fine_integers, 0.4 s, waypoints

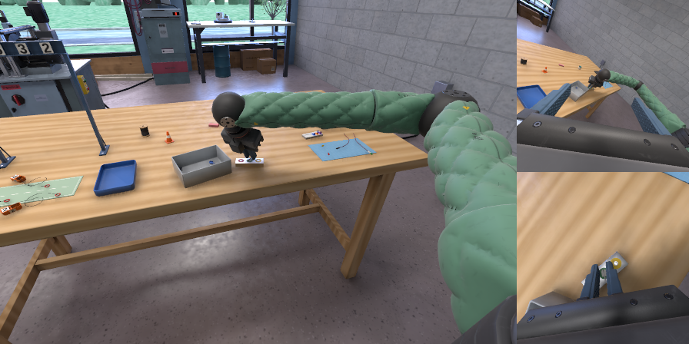R 763 -324 33, 27 -39 -88, -82 -57 0, 13. L 594 181 328, 37 -92 -11, -86 -38 35, 110. Camera 139 -39 445, 73 -37 -57, -45 -89 0
76257,-32442,3312,25228,-13120,6404,1292,59411,18142,32754,16671,-7445,11715,11000

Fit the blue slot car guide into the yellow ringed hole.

76297,-32373,3856,25486,-12842,6389,3222,59437,18135,32741,16668,-7450,11724,11000
